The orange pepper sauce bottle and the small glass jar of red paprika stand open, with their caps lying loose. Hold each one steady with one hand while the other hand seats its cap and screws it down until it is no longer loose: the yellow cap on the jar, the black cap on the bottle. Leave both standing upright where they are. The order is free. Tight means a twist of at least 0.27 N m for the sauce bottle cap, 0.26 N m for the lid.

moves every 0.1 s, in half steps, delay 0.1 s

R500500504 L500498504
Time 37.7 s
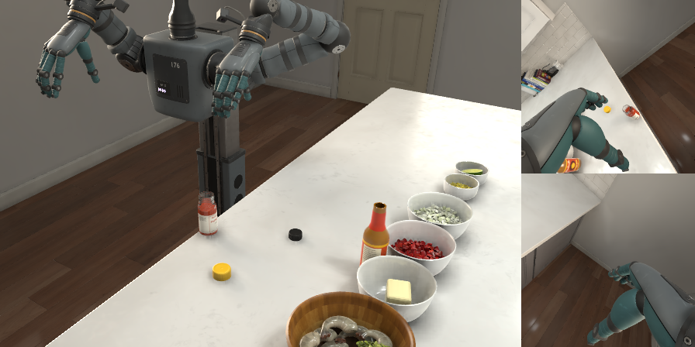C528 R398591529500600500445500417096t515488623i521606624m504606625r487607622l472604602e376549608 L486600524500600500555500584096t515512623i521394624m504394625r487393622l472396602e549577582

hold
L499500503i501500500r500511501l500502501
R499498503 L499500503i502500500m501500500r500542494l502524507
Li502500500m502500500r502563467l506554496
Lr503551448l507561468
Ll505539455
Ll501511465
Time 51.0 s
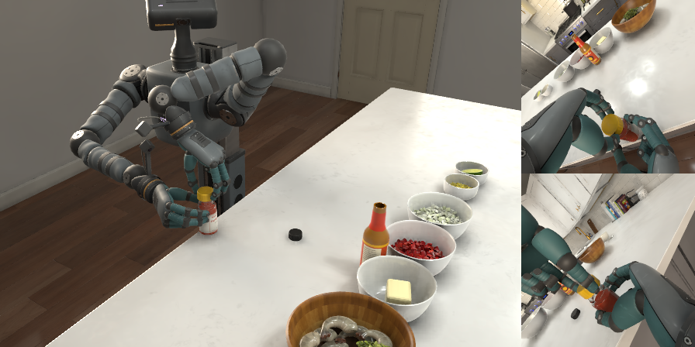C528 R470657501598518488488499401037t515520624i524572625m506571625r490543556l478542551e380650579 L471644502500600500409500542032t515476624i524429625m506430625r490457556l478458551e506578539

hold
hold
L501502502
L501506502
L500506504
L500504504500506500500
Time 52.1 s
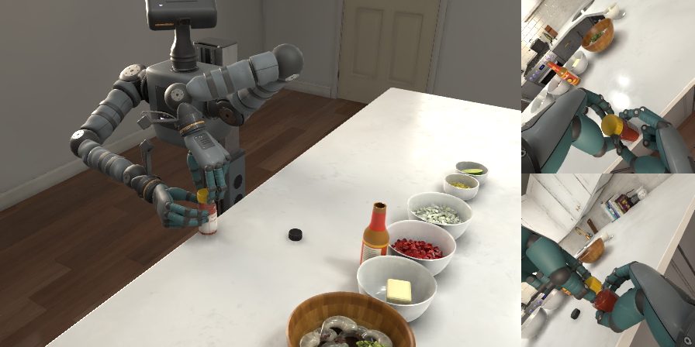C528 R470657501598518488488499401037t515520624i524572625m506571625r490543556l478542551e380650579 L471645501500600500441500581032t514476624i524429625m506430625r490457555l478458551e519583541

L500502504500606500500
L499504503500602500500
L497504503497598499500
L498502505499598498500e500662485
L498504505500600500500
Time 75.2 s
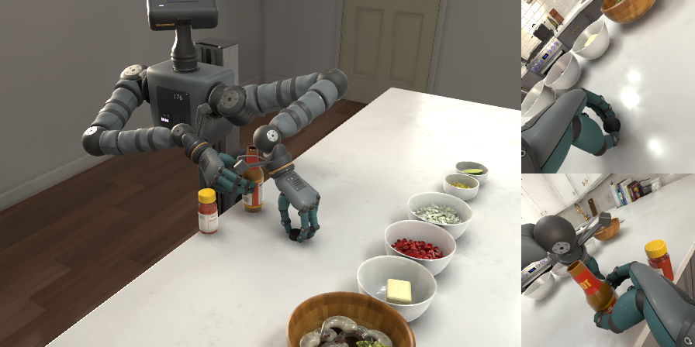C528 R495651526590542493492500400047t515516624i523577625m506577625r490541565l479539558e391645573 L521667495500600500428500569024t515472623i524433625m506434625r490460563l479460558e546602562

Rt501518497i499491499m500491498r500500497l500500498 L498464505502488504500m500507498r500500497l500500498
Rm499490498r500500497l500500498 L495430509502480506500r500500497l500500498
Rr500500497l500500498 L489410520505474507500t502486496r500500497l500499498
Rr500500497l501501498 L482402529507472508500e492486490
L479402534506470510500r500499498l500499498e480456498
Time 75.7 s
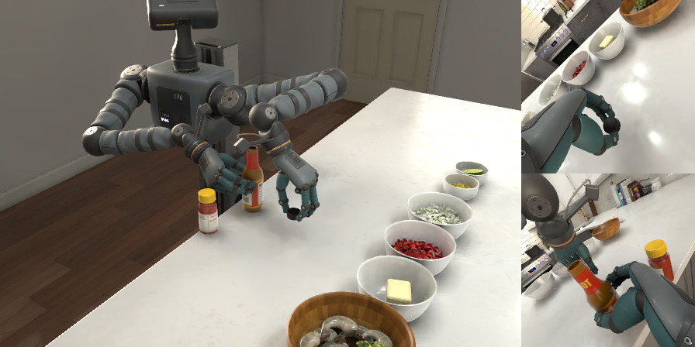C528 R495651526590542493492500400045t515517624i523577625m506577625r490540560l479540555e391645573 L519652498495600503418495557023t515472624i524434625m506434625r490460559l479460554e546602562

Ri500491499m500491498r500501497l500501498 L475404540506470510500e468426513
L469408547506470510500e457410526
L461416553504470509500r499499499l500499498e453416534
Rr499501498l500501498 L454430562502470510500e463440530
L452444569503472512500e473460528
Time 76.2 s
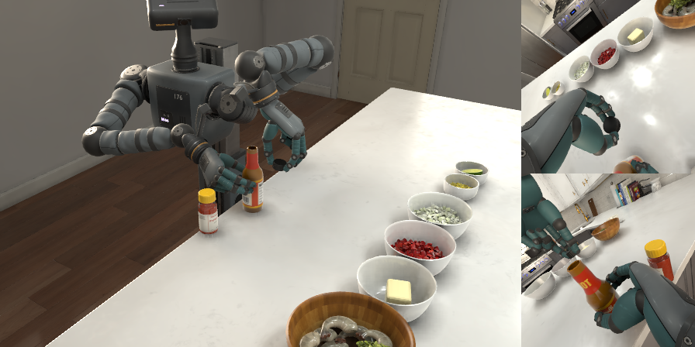C528 R495651526590542493492500400045t515516624i524577625m506577625r490541557l479541552e391645573 L511627510485599504406485531023t515472624i524434625m506434625r490459557l478458552e537583567

L454458568504474509500r500499499e483476522
L458472562503476507500e489486515
L468490550501482508500
L478500535500486506500
L489504520502492504500
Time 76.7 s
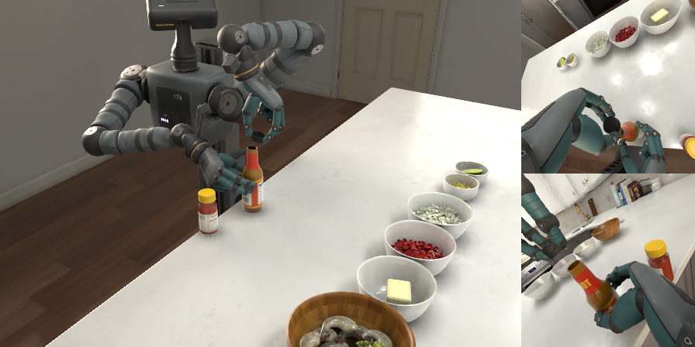C528 R495651526590542493492500400045t515516624i524576625m506577625r490542556l478542551e391645573 L500620525477597502403477510023t515472624i524434625m506434625r490458556l478458551e532576574

hold
hold
hold
L496506502
L494514500
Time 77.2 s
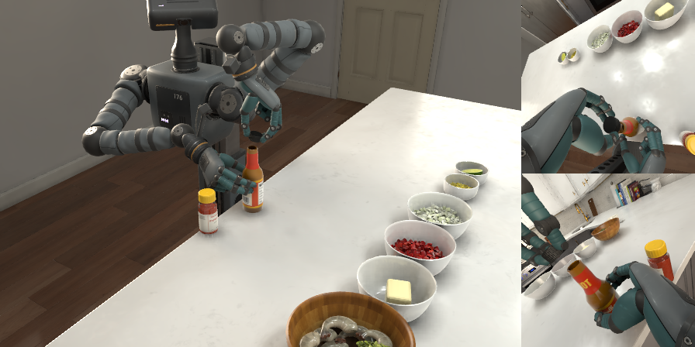C528 R495651526590542493492500400045t515517624i524576625m506577625r490542556l478542551e391645573 L499620526476597502403476508023t515472624i524434625m506434625r490458556l478458551e532575575

L496518500
L499516503
L499512503
L499508503
L497504503
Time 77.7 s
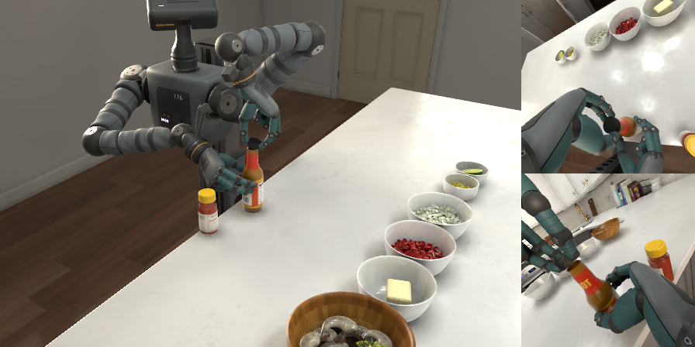C528 R495651526590542493492500400045t515517624i524577625m506577625r490542556l478542551e391645573 L498624526476597502403476508023t515472624i524434625m506434625r490458556l478458551e532576574

L495500504
L493498505
L493498503499500498500
L491500504497500488500
L491502504497500477500e474480478
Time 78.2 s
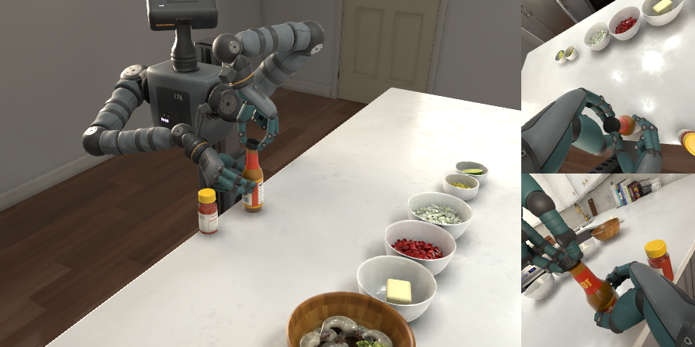C528 R495651526590542493492500400045t515517624i524576625m506577625r490542556l478542551e391645573 L497625526478597502403478508023t515472624i524433625m506434625r490458556l478458551e531575573

L491502504498500473500e472484468
L493504503498500473500e468482474
L497504503499500481500
L500502504501500491500
hold
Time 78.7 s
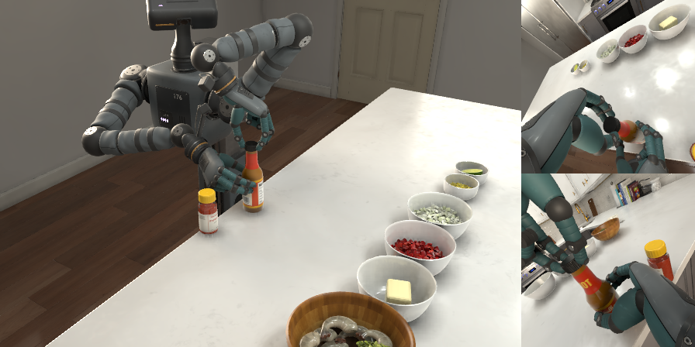C528 R495651526591542493492500400045t516516624i524577625m506577625r490542556l478542551e391645573 L496626526499600500400499508023t515472624i524433625m506434625r490458556l478458551e523570569

L502500504499500498500
L499500503
hold
hold
L499502503i498509497m500506498r500499499
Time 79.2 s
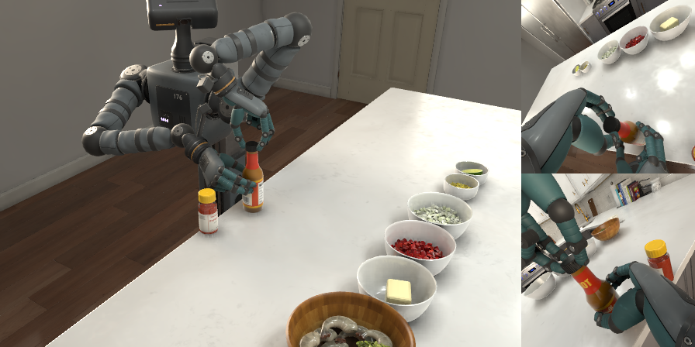C528 R495651526590542493492500400045t516516624i524577625m506577625r490542556l478542551e391645573 L496626526500600500400500508023t515472624i524433625m506434625r490458556l478458551e523569568

L500506504
L500506504
L499504503500506500500
L499502503500544500500
L500500504500584500500
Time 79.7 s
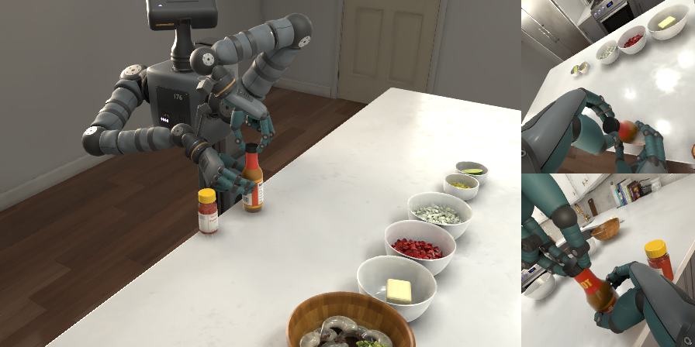C528 R495651526590542493492500400045t515516624i524576625m506577625r490542556l478542551e391645573 L496628526500600500401500514023t516472624i523434625m506434625r490457556l478458551e523570568

L499498507499600503500e583572523
L498500505498602501500e576576538
L498500505499600498500e567578548
Rt500518497i499491499m500492499r500501500 L498498505501600497500e555576562
L498500505502602499500e547582563
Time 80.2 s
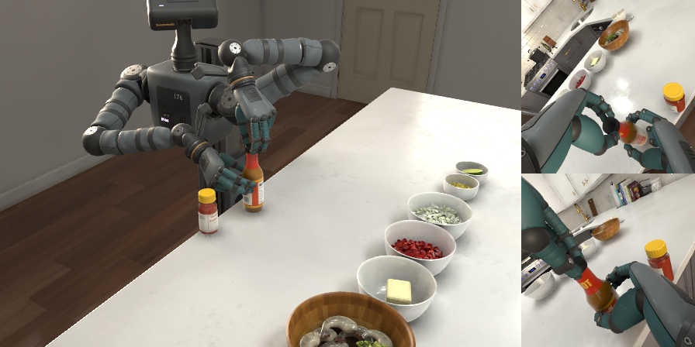C528 R495651526590542493492500400045t515516624i524576625m506577625r490542556l478542551e391645573 L496628526500600500452500588023t516472624i523434625m506434624r490457556l478458551e542587577

L500500506500602500500
L500500506500604500500
L502500504500604500500t499486496i499507498
L502500504499604498500
L500500504499604498500
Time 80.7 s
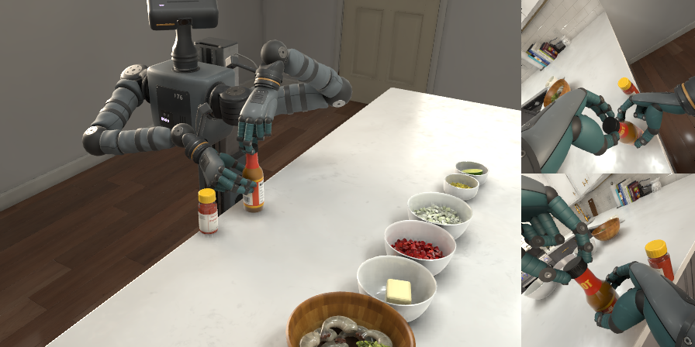C528 R495651526590542493492500400045t515516624i524576626m506577626r490543556l478542551e391645573 L496628527499600501546500589023t516472624i523434625m506434624r490457556l478458551e553613582

L500500504499604498500
L502500504498604501500
L503500503498604501500
L503500503499598498500
L502500504499564498500
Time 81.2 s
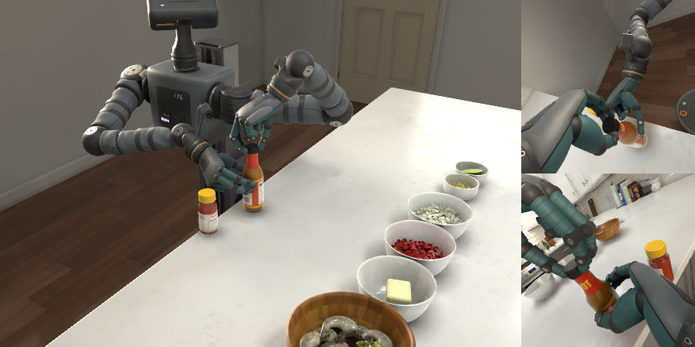C528 R495651526590542493492500400045t515516624i524576626m506577626r490543556l478542551e391645573 L497628527499600500599501511023t515472624i523434625m506434625r490457556l478458551e552621568

hold
hold
L500498504500500500500
hold
Rt502521496i498490498m500490497 Lt500489497i500506499m500505498
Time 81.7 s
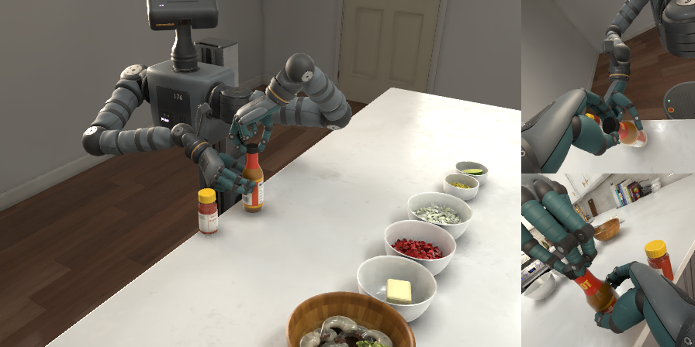C528 R495651526590542493492500400045t515516624i524576626m506577626r490543556l478542551e391645573 L497628527500600500600500492023t515472624i523434625m506434625r490457556l478458551e550621562

Rt503531492i498485497m500485496 L497500503t500496499i500502499m500502499
Rt503534490i498483496m499483495 L495500504499498498500t500501500i500499500m500499500
Rt503536489i498482496m499482495 Lt500501500
L497498503500494500500t500501500i500498500m500498500
L499498503500462500500t500502500i500497500m500497500
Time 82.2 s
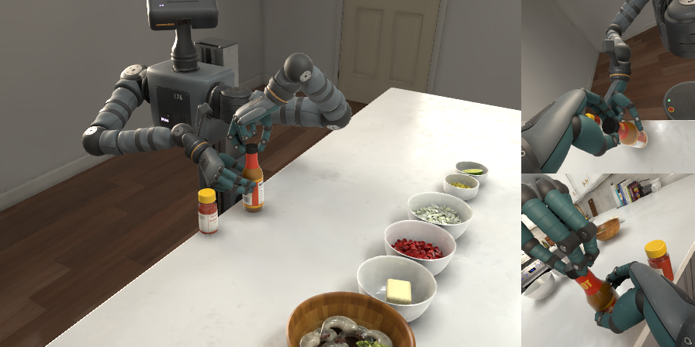C528 R495651526590542493492500400044t515517624i524576625m506576625r490543556l478542551e391645573 L496628527500600500600500493027t515474624i523433625m506433625r490457556l478458551e550621562

L499500503500422500500t500505500i500495500m500494500r500500501l500500501
L497500503498402501500t500505500i500495500r500502504l500502504e516498571
L497498503498398501500r500503505l500501503
L498498501500396500500r500502506l501502505
L498498501500396500500i500499501m500499501l500500503
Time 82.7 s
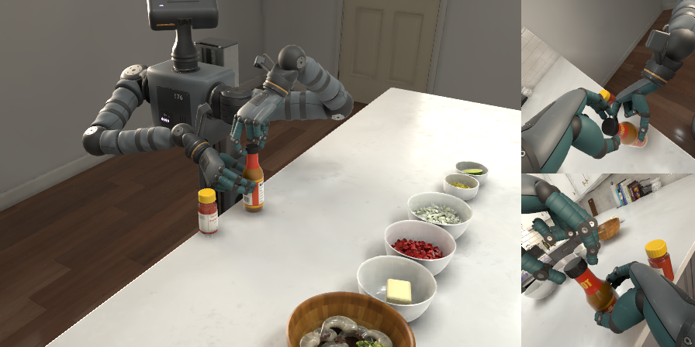C528 R495651526590542493492500400044t515517624i524576625m506576625r490543556l478542551e391645573 L496628527500600500576500565038t515479624i523427625m506427625r490460560l478460554e553620576

L498498501500398500500l500500503
L498498501499396503500r500500502l500500502e487432516
L498498501499398503500r500500502
L500500500501400502500r500500502
L501500502501400502500r500500502l501500501e452398478
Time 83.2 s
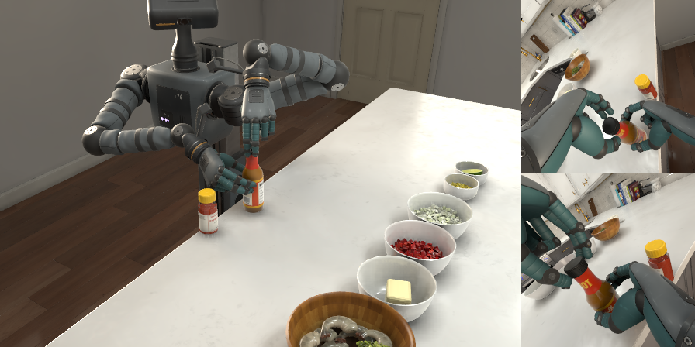C528 R495651526590542493492500400044t515517624i523576625m506576625r490543556l478542551e391645573 L496628526500600500489500599039t515480624i524426626m506426626r490460564l478460558e550603583

L499498503498400501500e440400468
L500498500498400501500e430408460
L501500502501398502500l500501501e429424447
L501500502501396502500e434446438
L501500502500398500500e437458446
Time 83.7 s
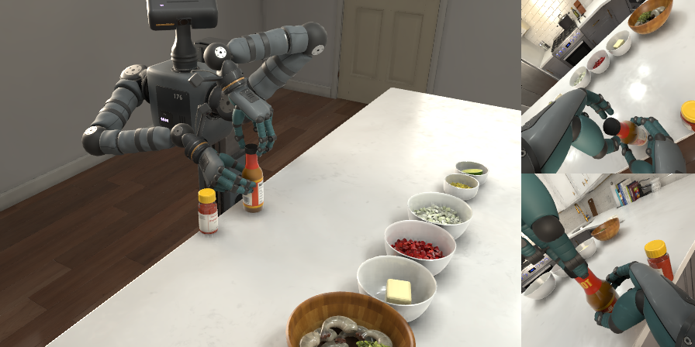C528 R495651526590542493492500400044t515517624i523576625m506576625r490543556l478542551e391645573 L496628526500600500412500548039t515480624i524426626m506426626r490460566l479461559e533576575

L502500504500428500500
L502500504498470501500
L500500504498494501500
hold
Li500502500m500502500
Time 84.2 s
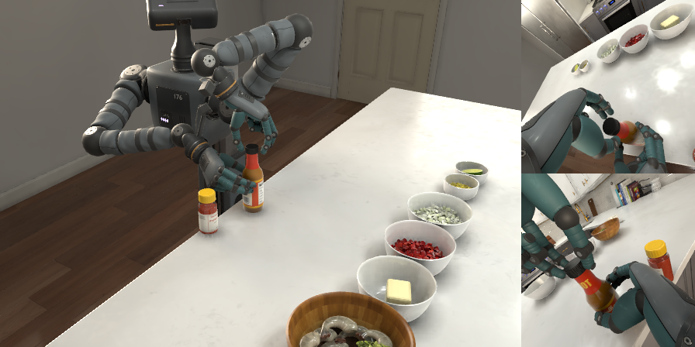C528 R495651526590542493492500400044t515517624i523576625m506576625r490543556l478542551e391645573 L497628526500600500400500507039t515480624i524426626m506426626r490460566l479461560e523570568

Lt500494501i500508500m500507500
Lt500489501i500513500m500512500
Lt500489500i500507499m500512499
Lt500498500i500506500m500506500
Lt501489497i499506498m500504498r500500499l500500499
